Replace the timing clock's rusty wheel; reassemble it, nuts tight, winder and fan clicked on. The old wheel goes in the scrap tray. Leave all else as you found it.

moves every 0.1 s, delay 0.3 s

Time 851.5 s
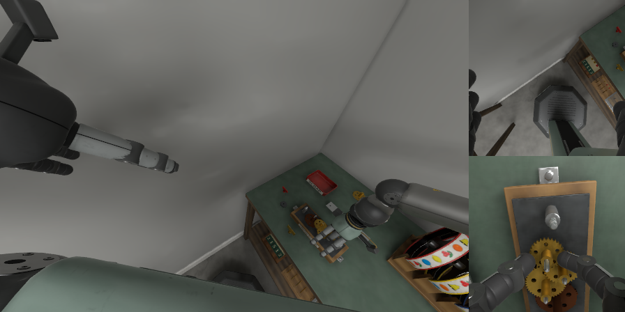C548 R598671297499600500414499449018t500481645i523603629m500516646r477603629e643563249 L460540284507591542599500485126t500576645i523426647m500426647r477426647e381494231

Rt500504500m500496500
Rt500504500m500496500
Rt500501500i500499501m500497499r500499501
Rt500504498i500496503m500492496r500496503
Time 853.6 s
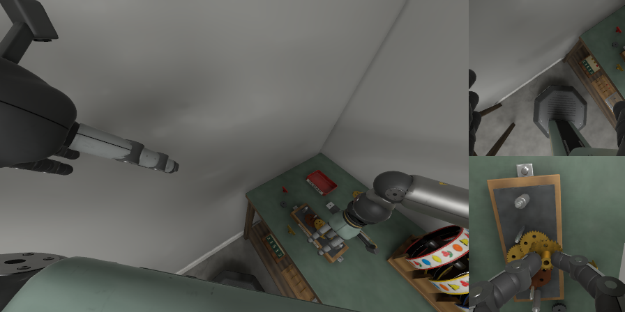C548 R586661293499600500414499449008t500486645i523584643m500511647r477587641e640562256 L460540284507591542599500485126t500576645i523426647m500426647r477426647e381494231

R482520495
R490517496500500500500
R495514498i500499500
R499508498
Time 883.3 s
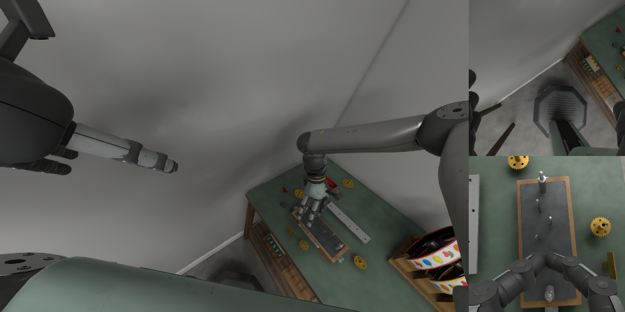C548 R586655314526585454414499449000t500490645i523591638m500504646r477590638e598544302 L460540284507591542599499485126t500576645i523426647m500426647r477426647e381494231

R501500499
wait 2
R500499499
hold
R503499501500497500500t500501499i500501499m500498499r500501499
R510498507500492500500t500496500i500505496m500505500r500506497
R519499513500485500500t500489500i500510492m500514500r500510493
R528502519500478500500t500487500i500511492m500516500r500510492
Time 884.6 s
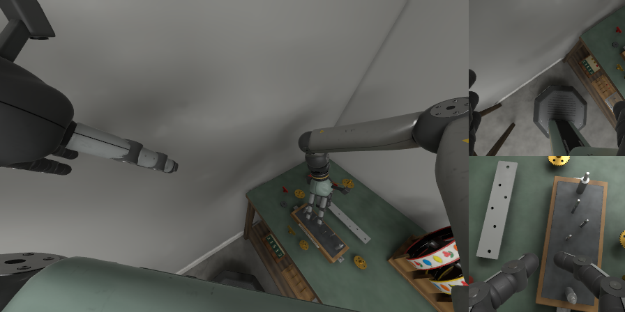C548 R598656323539585464434498425021t500480645i523601630m500518646r477598633e596542303 L460540284507591542599499485126t500576645i523426647m500426647r477426647e381494231

R545510530501465500500e528514487
R546510529501465499500t500501500m500499500r500504496e534514481
R546510529501464500500e539516476
R544511528501465500500e540516471
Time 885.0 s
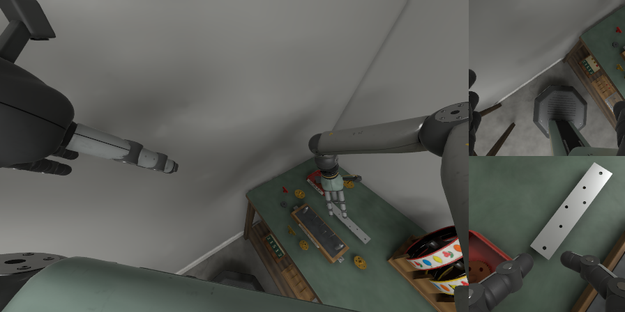C548 R617661337550586488480499402026t500478645i523602629m500521646r477597634e602545300 L460540284507591542599499485126t500576645i523426647m500426647r477426647e381494231

R544511528502466500500e538516470
R543511527502468500500r500504497e534518468 Le501499500
R538510524501471500500e529520470
R533510520501475500500e521518476
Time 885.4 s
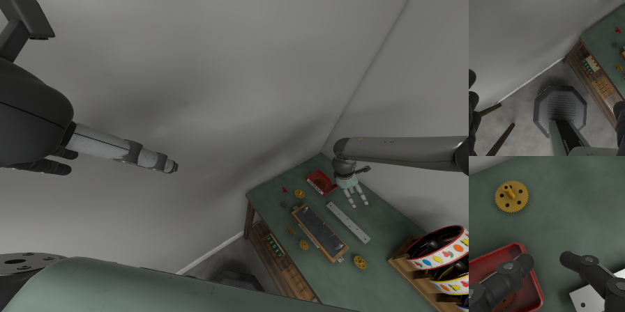C548 R636666351549586516531499405024t500478645i523602629m500520646r477597634e618552289 L460540284507591542599499485126t500576645i523426647m500426647r477426647e381494231

R526510516501479500500r500504496e514519482
R517508512501484500500e509517487
R511507507501489500500r500504497e505512491
hold
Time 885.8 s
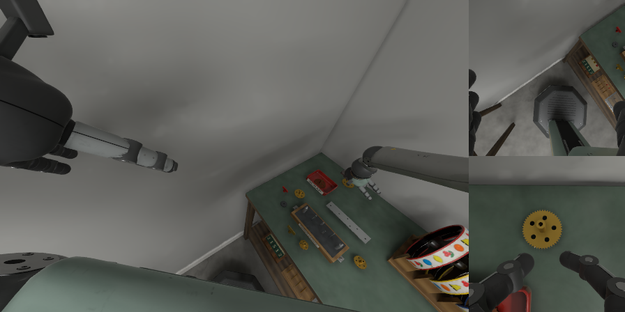C548 R650670361540585533564500423024t500478645i523602629m500520646r477600632e627559279 L460540284507591542599499485126t500576645i523426647m500426647r477426647e381493230

hold
hold
hold
hold
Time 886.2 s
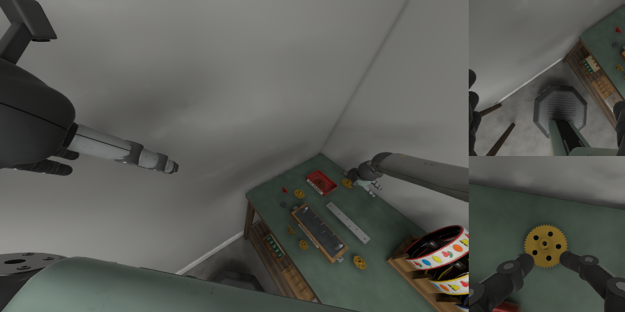C548 R653673363536585538572500430024t500478645i523602629m500520646r477602629e628563277 L460540284507591542599500485126t500576645i523426647m500426647r477426647e381494231

hold
hold
R498499499
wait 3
R504502505
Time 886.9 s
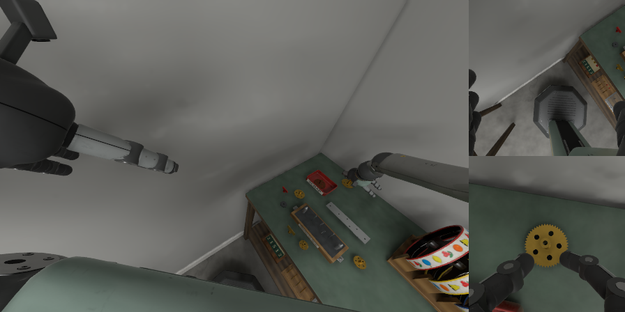C548 R652673363536585538571500430024t500478645i523602629m500520646r477603629e628563277 L460540284507591542599500485126t500576645i523426647m500426647r477426647e381494231

R509507510e492515507
R508510509e492518506
R505512504500499500500t500502500m500499500
R502511502t500505500m500495500
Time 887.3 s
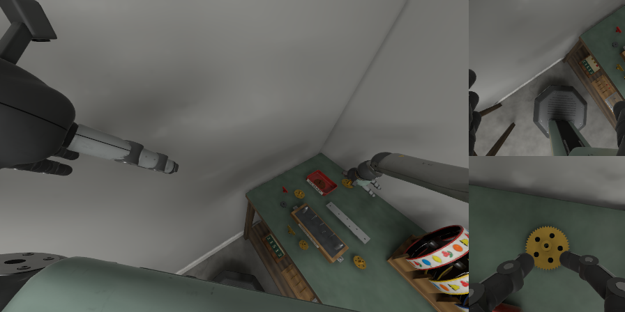C548 R654674366536585538571501430024t500478645i523602629m500520646r477603629e627566279 L460540284507591542599499485126t500576645i523426647m500426647r477426647e381494231

R500510499
R499505499t500505500m500495500
Rt500505500m500495500
Rt500505500m500495500
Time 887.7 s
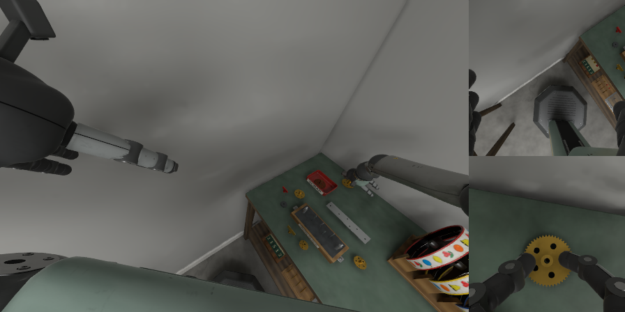C548 R656679367536585538572501431019t500481645i523602629m500518646r477603629e625570280 L460540284507591542599500486126t500576645i523426647m500426647r477426647e381494230

R499499499t500505500m500495500
Rt500505500m500495500
Rt500502499m500496498r500499501
Rt500504498i500496503m500492496r500495505
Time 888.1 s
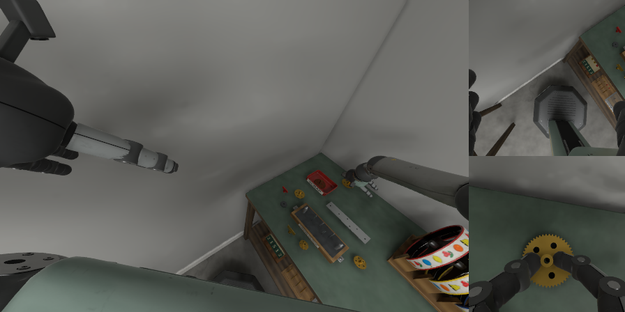C548 R656680367536585538572501431008t500486645i523602629m500513647r477603629e624571280 L460540284507591542599500485126t500576645i523426647m500426647r477426647e381494230

Ri500494505m500491496r500494505
Rt500506498i500494505m500491497r500494505
R499498499i500494505r500494505
R498492499500502500500t500506498i500494505r500494505
R497485497500505500500i500493505r500493505
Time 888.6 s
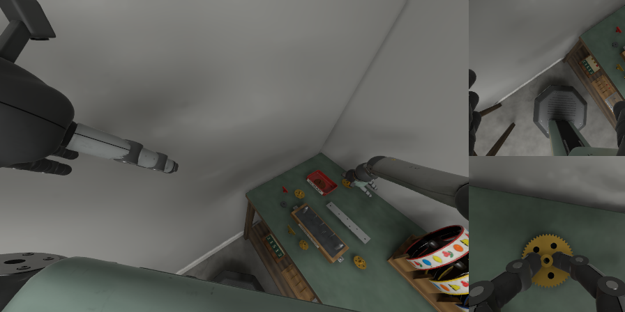C548 R656680367536585538572501431007t500487645i523598633m500511646r477599633e624571280 L460540284507591542599499485126t500576645i523426647m500426647r477426647e381494230

R490480493501510500500r500496503
R481479487500516500500i500498502
R471479480500522500500i500497502r500498501
R464480476500526500500r500499500
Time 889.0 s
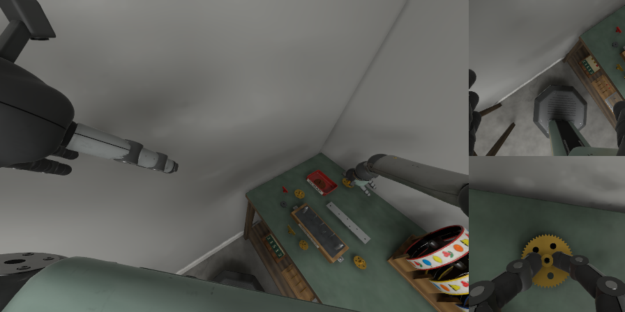C548 R655677366538585536568501427007t500487645i523591638m500512647r477591638e625568279 L460540284507591542599500485126t500576645i523426647m500426647r477426647e381494230

R460482473499529500500
R458483471499530500500r500497501
R457484470499531500500r500495503e477497524
R456485469499531500500r500494504e473490528
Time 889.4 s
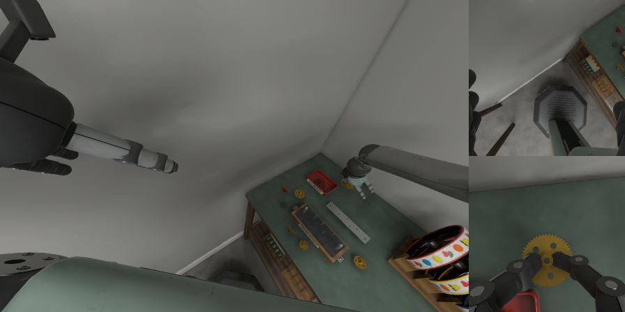C548 R642668357547585522540501408007t500487645i523588640m500512647r477589639e624565282 L460540284507591542599500485126t500576645i523426647m500426647r477426647e381494231

R455486469499532500500e468481531
R457487469499531500500e465473531
R458487469499532500500e465469526
R458488468499532500500r500500499e468473521
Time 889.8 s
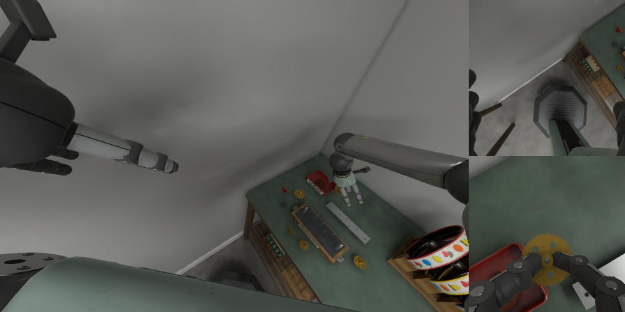C548 R626662346551586501501501400007t500487645i523588641m500512647r477586641e617563289 L460540284507591542599500485126t500576645i523426647m500426647r477426647e381494230

R459490468498531500500e474483515
R460490469498531500500e479486511
R464492471499528500500r500499500e485486507
R468494474499525501500e490487504
